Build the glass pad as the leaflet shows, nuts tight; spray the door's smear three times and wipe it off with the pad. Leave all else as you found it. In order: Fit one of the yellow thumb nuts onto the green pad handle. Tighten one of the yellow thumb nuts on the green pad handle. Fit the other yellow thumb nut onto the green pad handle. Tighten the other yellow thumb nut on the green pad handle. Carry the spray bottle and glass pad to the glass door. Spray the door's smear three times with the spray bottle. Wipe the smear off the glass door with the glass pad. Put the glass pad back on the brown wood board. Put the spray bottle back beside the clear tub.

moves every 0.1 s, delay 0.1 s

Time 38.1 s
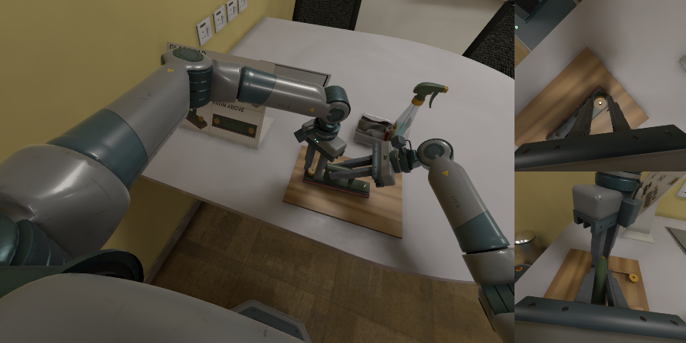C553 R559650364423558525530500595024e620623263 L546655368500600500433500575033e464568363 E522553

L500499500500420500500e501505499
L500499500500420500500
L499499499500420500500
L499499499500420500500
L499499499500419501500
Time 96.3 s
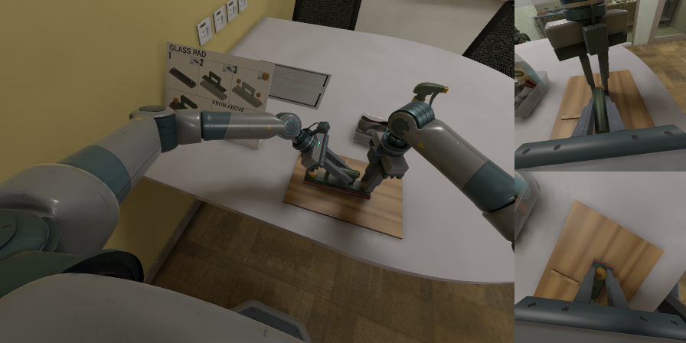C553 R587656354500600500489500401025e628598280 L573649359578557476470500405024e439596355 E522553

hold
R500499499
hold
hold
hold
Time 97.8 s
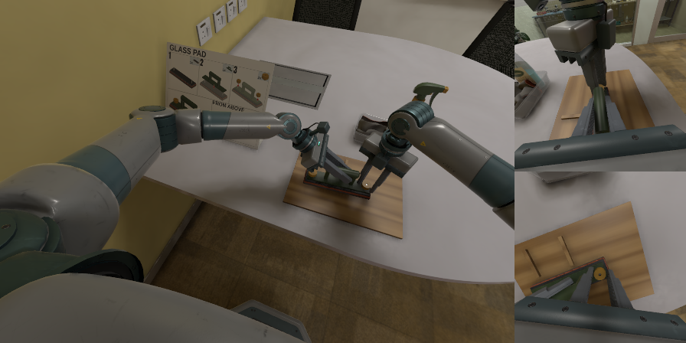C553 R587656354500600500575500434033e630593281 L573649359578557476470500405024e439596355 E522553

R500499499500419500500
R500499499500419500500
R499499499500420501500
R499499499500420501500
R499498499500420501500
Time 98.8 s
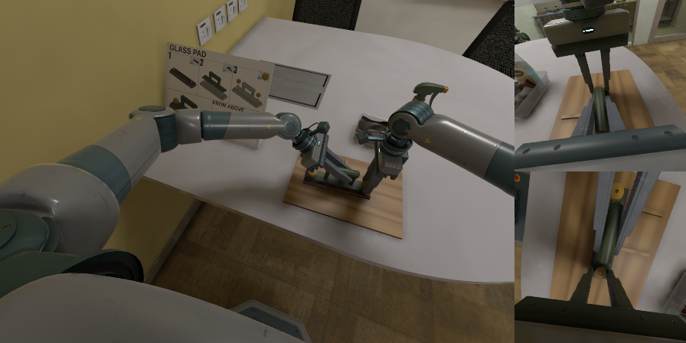C553 R587656354500600500515500599033e634581283 L573649359578557476470500405024e439596355 E522553

R500499499500420500500
R500499499500420500500
R500498499500420500500
R499499499500420500500
R499499499500419500500
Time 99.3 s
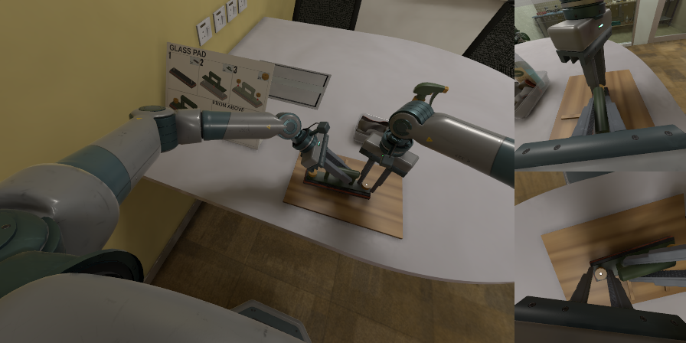C553 R587656354500600500421500561033e635576284 L573649359578557476470500405024e439596355 E522553

R499499500500419500500
R500499499500423500500
R500499499500443500500
hold
hold
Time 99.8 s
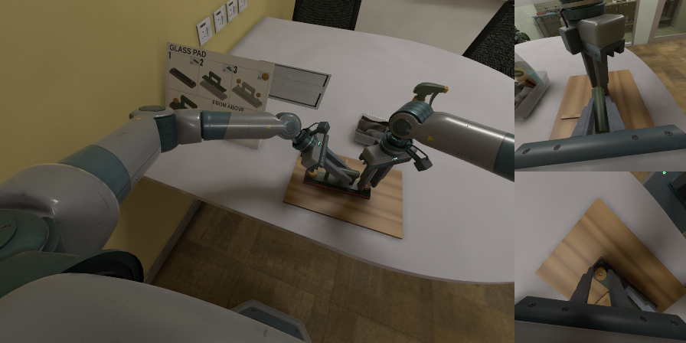C553 R587656354500600500405500470033e635572285 L573649359578557476470500405024e439596355 E522553

hold
hold
hold
R499499499500512500467
R499499499500527500500
R499499499500547500500
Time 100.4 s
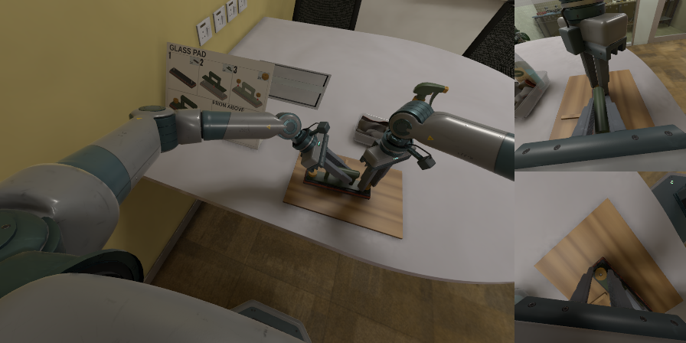C553 R587656354500600500406500465028e635572285 L573649359578557476470500405024e439596355 E522553

R500499499500562500500
R500499499500573500500
R500499499500578500500
R500499499500580500500
R500499499500580500500
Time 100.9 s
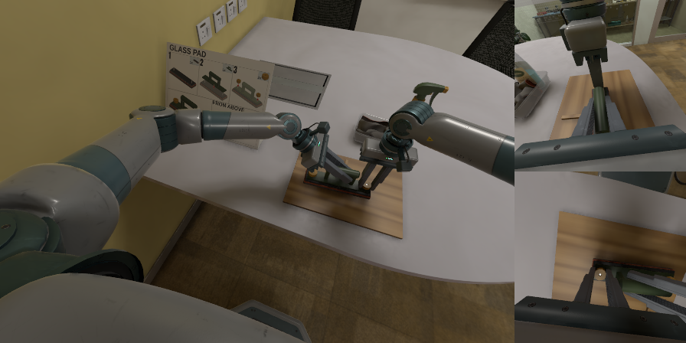C553 R587656354499600500409499540025e635575284 L574649359578557476470500404024e439596355 E522553

R500499500500580500500
R500499499500581500500
R500499499499581500500
R500499499499581500500
R500499499499580500500
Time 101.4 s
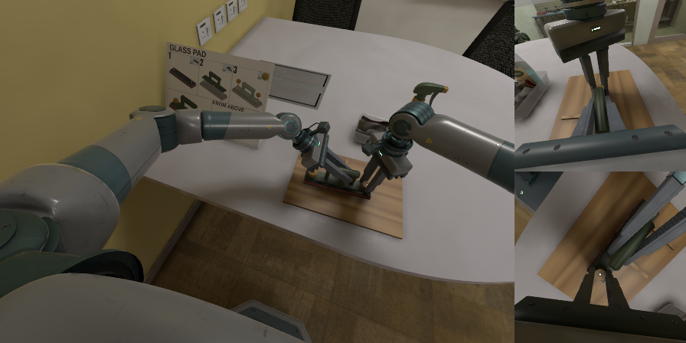C553 R587656354499600500491499600025e635579283 L574649359578557476470500405024e439596355 E522553

R500499499499580500500
R500499499499580500500
R500499499499581500500
R500499499499581500500
R500499499499581500500
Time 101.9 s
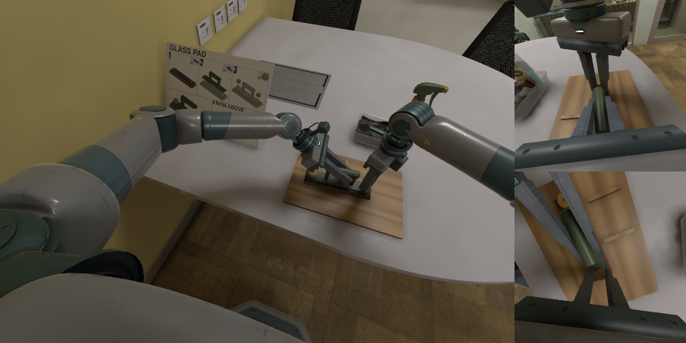C553 R587656354499600500583500556025e633585282 L574649358578557475470499405024e439596355 E522553

R500499499499581500500
R500499499500581500500
R499499499500581500500
R499499499500581500500
R499499499500581500500
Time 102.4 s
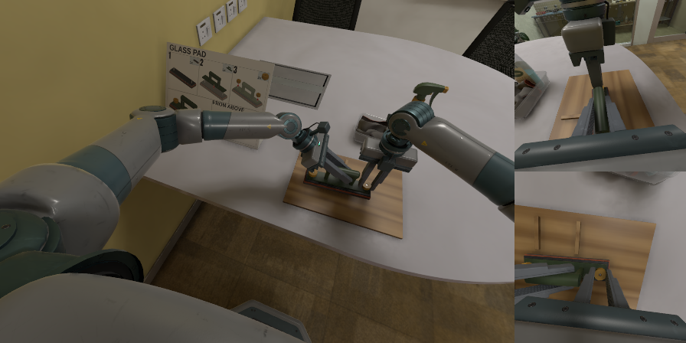C553 R587656354500600500589500454025e631591281 L573649359578557475470500405024e439596355 E522553

R499499499500582500500
R500499499500583500500
R500499499500585500500
R500499499500581500500
R499499499500561500500
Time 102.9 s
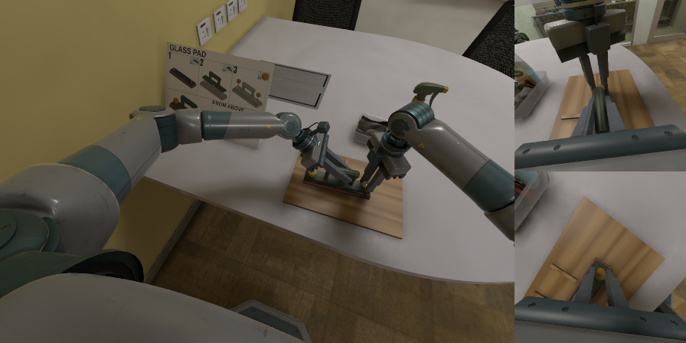C553 R587656354500600500501500400025e628598280 L573649359578557475470500405024e439596355 E522553

hold
hold
hold
hold
hold
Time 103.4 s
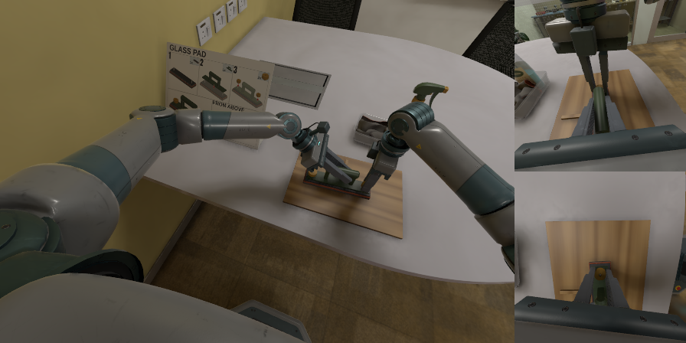C553 R587656354500600500451500413025e626602279 L573649359578557475470500405024e439596355 E522553

R500499499500489500510
R500499499500474500508
R499499499500454500500
R500499499500438500500
R500499499500428500500
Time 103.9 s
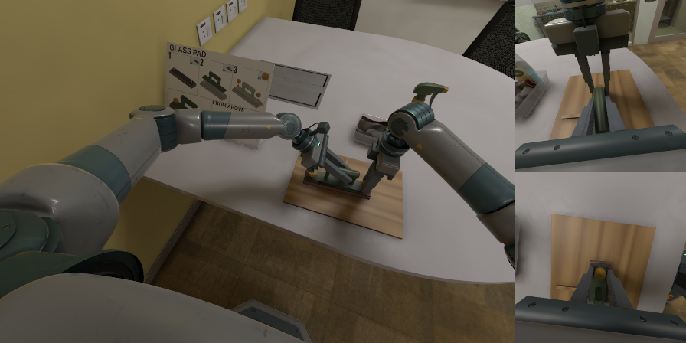C553 R587656354500600500470500405033e627600279 L573649359578557476470500405024e439596355 E522553

R500499499500423500500
R500499499500421500500
R499499499500421500500
R500499499500420500500
R500499499500420500500
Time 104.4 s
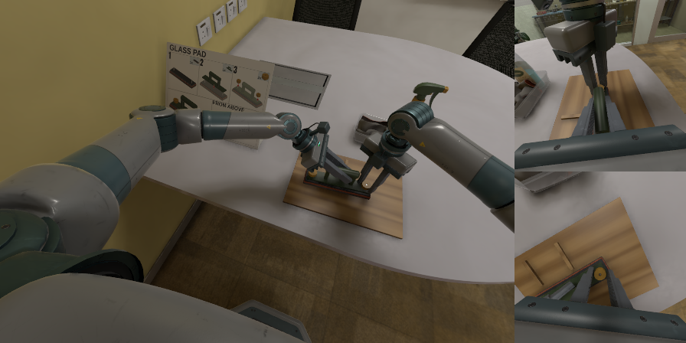C553 R587656354500600500564500423033e630593281 L573649359578557476470500405024e439596355 E522553

R499499499500420500500
R500498499500420500500
R500499499500421500500
R500498499500420501500
R499499499500420501500
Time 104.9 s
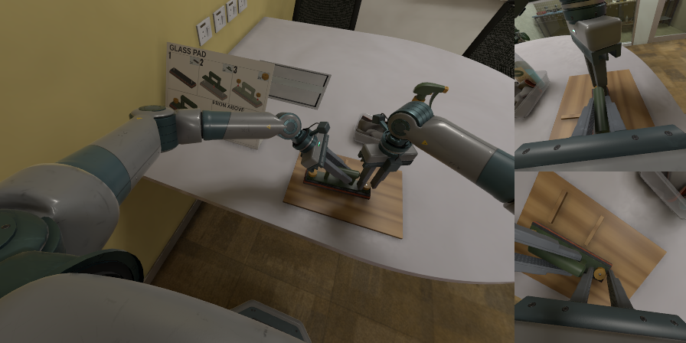C553 R587656354500600500598500518033e633586282 L573649359578557476470500405024e439596355 E522553

R499498500500424501500
R499499499500444500500
R500499499500467500500
R500499499
hold
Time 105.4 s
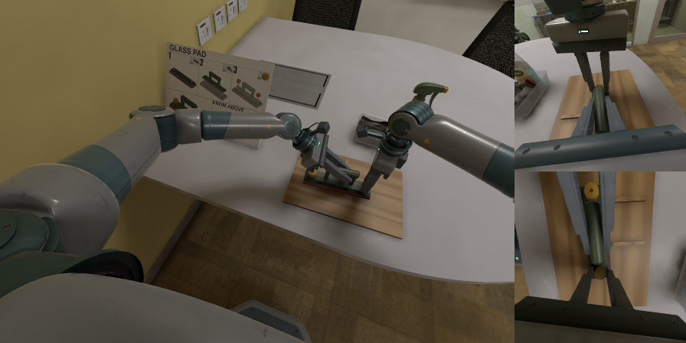C553 R587656354500600500549500587033e634582283 L573649359578557476470500405024e439596355 E522553

hold
hold
R499499499500513500467
R499499499500527500500
R499499499500547500500
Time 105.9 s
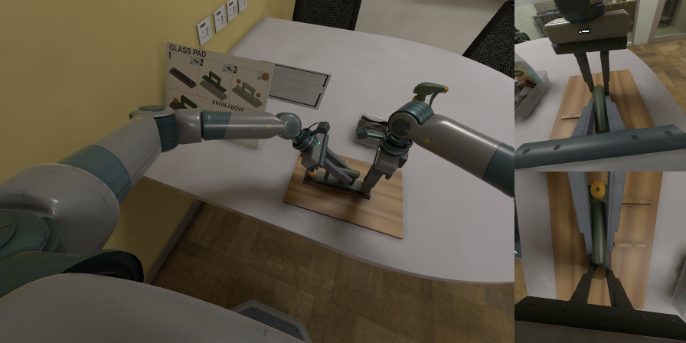C553 R587656354500600500547501588028e634582283 L573649359578557476470500405024e439596355 E522553

R500499499500562500500
R500499499500573500500
R500499499500578500500
R500499499500581500500
R500499500500582500500
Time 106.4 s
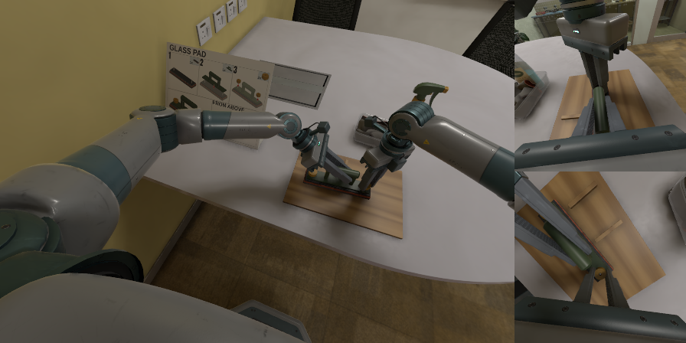C553 R587656354499600500595501532025e633586282 L573649359578558475470500405024e439596355 E522553

R500499500500582500500
R500499499500582499500
R500499499500583500500
R499499499500584500500
R500499499500584500500
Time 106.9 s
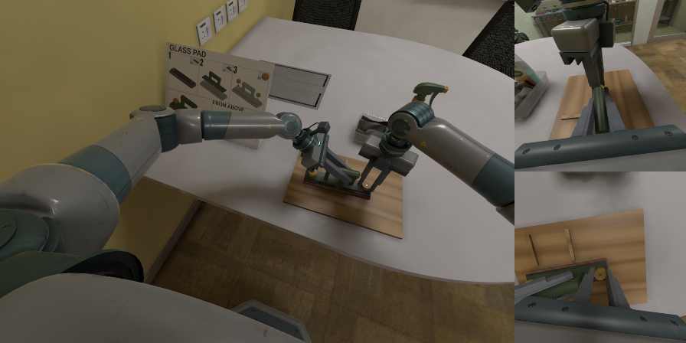C553 R587656354500600500573500432026e631592281 L573649359578558475470500405024e439596355 E522553

R499499499500585500500
R499499499500570500500
R499499499500546500500
hold
hold
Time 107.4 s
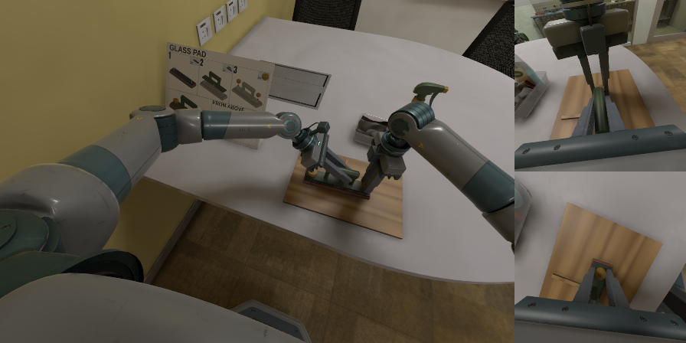C553 R587656354500600500484500401027e628599279 L573649359578557475469500405024e439596355 E522553

hold
hold
R500499500500501500510
hold
hold
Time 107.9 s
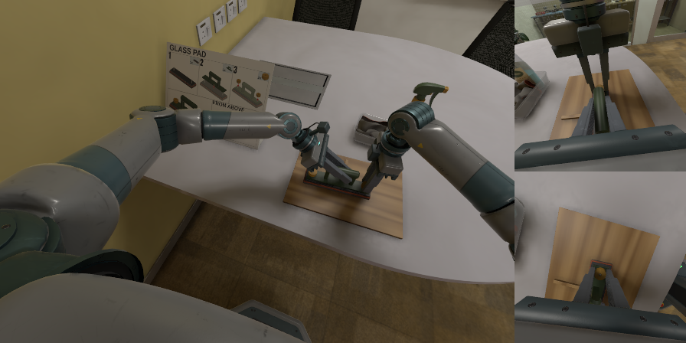C553 R587656354500600500477500403027e628599280 L573649359578558475469500405024e439596355 E522553

R499499499500501500500
hold
R499497498500498500500
R500493499500494500500
R501485499500485500500
R503476498500475500500
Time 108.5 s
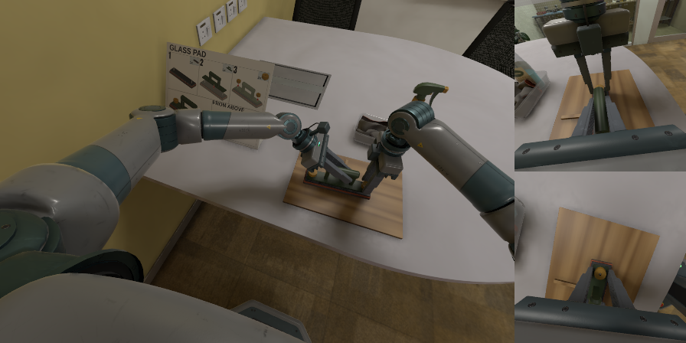C553 R587655354500600500478500402037e628599280 L573649359578557476470500405024e439596355 E522553

R507466496501463500500
R513458494502453500500
R523453491504448499500
R535453486507449498500
R547454481510453498500
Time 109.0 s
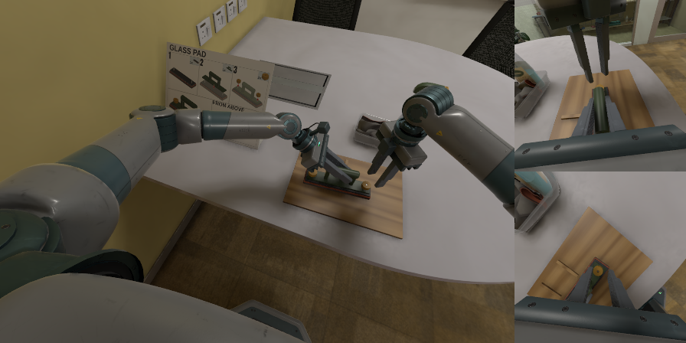C553 R591643353500600502525502403037e633590279 L573649359578557476470500405024e439596355 E522553

R556456477513460498500
R563457475516465498500
R566458474517468497500
R568459473518469496500
R568458472518470494500
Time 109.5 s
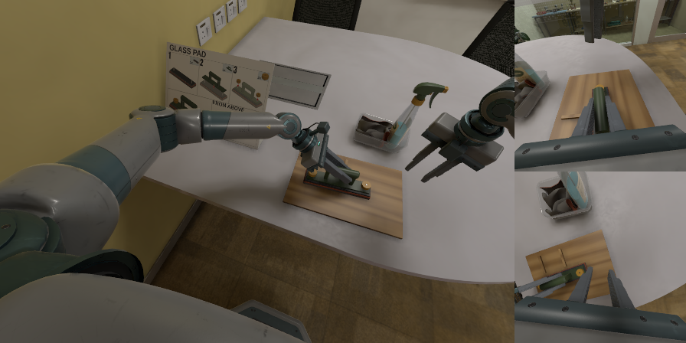C553 R611626345498598519572514432037e651579259 L573649359578557476470500405024e439596355 E522553

R568458472518470493500
R568457472519471491500
R568457473519472490500
R568457473519473488500
R567457473519473487500
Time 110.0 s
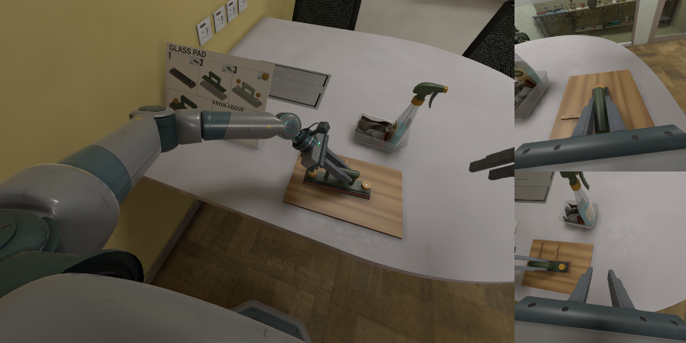C553 R638611335495591541593519469037e662570228 L573649359578557476470500405024e439596355 E522553

R567457473519474486500
R559464475520474487500
R548474478521475489500
R527492485521476492500
R505512492522477496500
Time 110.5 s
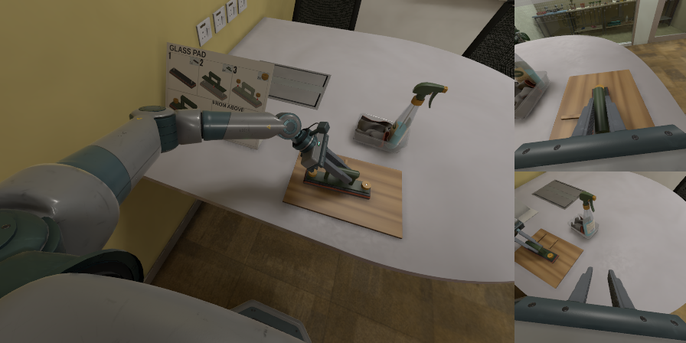C553 R662597326490579560600507507037e664561202 L573649359578557476470500405024e439596355 E522553

R483531499522478500500
R466547504522478504500
R456555508522479506500
R452558510522481507500
R453552518522487506500
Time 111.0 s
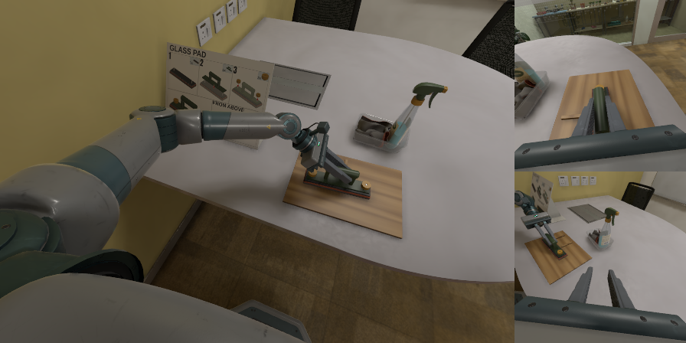C553 R657608325469559574592500538037e662561191 L573649359578557476470500405024e439596355 E522553

R456541527520494505500e495547518
R462525541517504503500e495544523
R469509554514514501500
R475497555511518500500
R483490545508517500500
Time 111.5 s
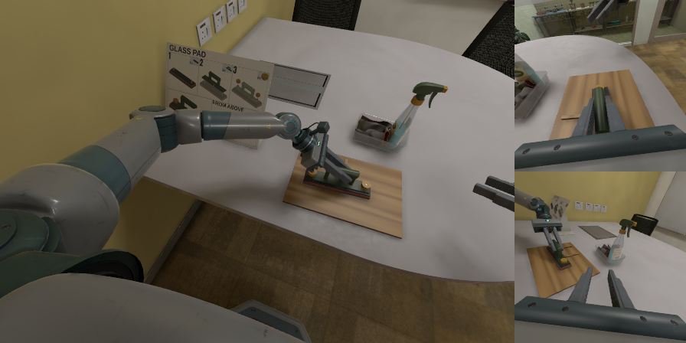C553 R641624337461537584590495543037e660577198 L573649359578557476470500405024e439596355 E522553

R488488532506512500500
R492489522504509500500
R493490518503508500500
R494491517503508500500
R495492517503508500500
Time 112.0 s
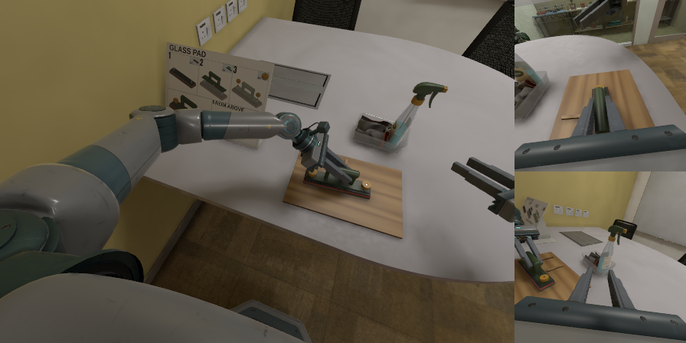C553 R637621351477530592596493527037e662574208 L573649359578557476470500405024e439596355 E522553

R496493516502507499500
R497494516502507499500
R495492523503510500500
R490487541506518500500e496498554
R485482559508525500500e489506578
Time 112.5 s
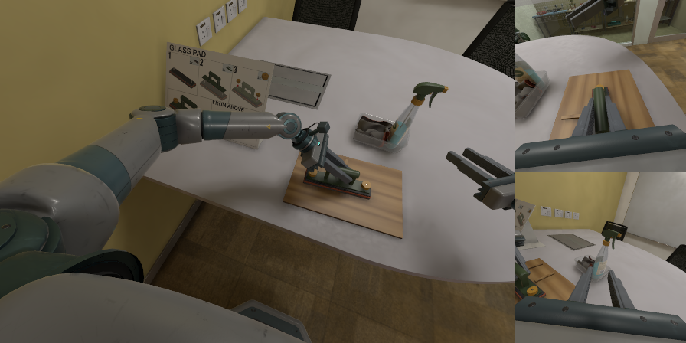C553 R635618358486526595598492516037e664565218 L573649359578557476470500405024e439596355 E522553

R482479571510530500500e480515595
R482479572510532500500e471520601
R483480566510530500500e464523597
R484482556509526500500e462522585
R487485542508520500500e465518567
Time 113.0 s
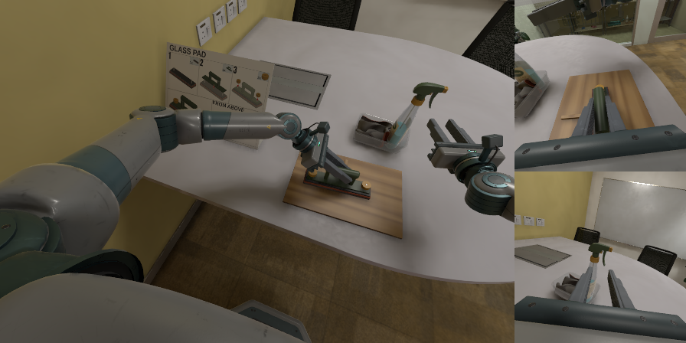C553 R630611383520514597598493481037e657570249 L573649359578557476470500404024e439596355 E522553

R490489528506514500500
R494493515504509500500
hold
R499498502
hold
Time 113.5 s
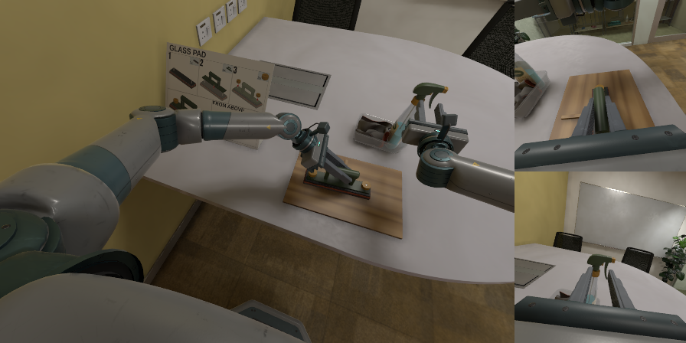C553 R627608394539507592592495462037e648574267 L573650359578557476470500405024e439596355 E522553

hold
hold
R499498499500500500540
R499499499500500500540
R499499500500500500534
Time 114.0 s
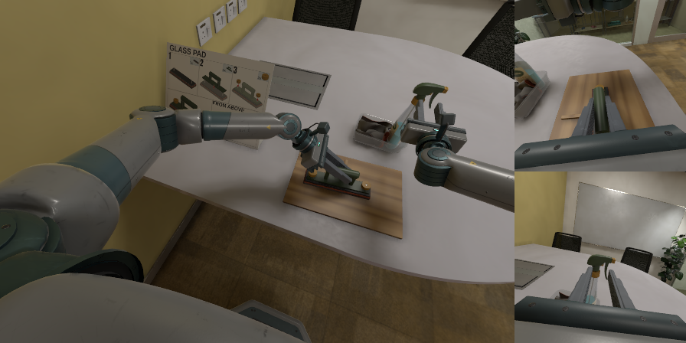C553 R627608395539507592592495461052e648575267 L573650359578557476470500405024e439596355 E522553

hold
hold
hold
R500499501
R502502506
R505505514
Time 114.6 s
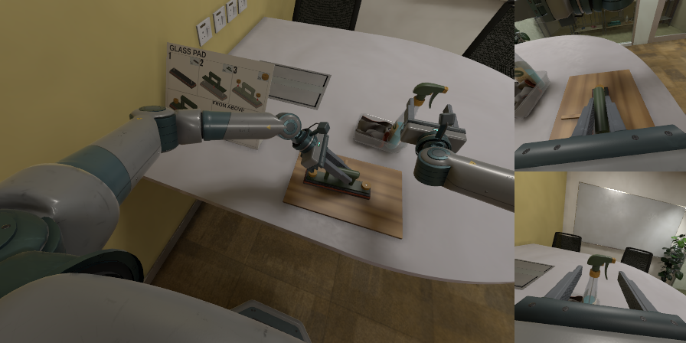C553 R627608395539507592592495461086e648575268 L573650359578557476470500405024e439596355 E522553

R508508525500499500500
R512510534
R514509540
R515508540
R513505536
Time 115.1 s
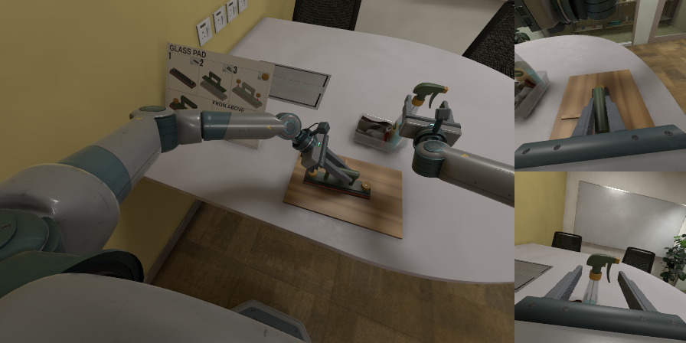C553 R630611405538507592592495462086e644577273 L573650359578557476470500405024e439596355 E522553

R511503528
R508501519
R504499511
hold
hold
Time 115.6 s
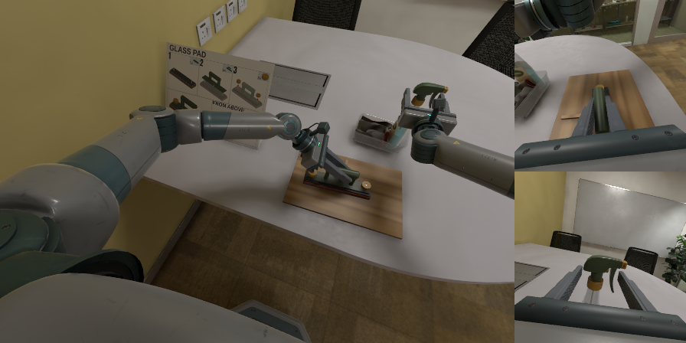C553 R635613415538507592592495462086e639578279 L573650359578557476470500405024e439596355 E522553

hold
hold
R500499499500500500465
hold
hold
